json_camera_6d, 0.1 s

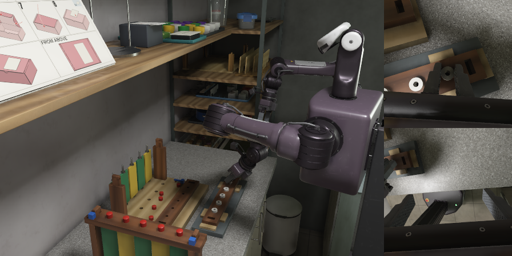R 330 -14 1649, -20 97 15, 43 -5 90, 110. L 162 219 1512, -44 58 68, 69 -27 67, 21. Base. Camera 828, 0 -93 -37
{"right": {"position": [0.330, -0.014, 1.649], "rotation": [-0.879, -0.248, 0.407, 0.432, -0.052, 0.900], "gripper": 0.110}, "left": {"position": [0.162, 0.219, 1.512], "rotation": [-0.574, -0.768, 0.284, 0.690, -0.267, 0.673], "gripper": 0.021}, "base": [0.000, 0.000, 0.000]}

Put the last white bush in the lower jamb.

{"right": {"position": [0.329, -0.014, 1.649], "rotation": [-0.879, -0.249, 0.407, 0.432, -0.051, 0.900], "gripper": 0.110}, "left": {"position": [0.163, 0.232, 1.516], "rotation": [-0.580, -0.759, 0.295, 0.690, -0.266, 0.673], "gripper": 0.000}, "base": [0.000, 0.000, 0.000]}
